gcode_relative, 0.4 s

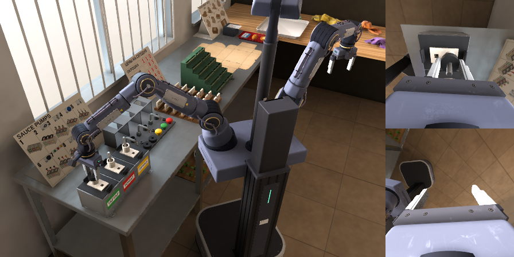R 182 -566 377, 0 0 -100, 0 -100 0, 110. L 0 750 176, 0 0 -100, 74 67 0, 44. Base. Camera -1102 655 1232, 75 -24 -62, -30 -95 0

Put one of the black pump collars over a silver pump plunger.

T2 G91 G1 X0.0 Y0.1 Z-0.3 A0.0 B0.0 C-46.5 S31.6
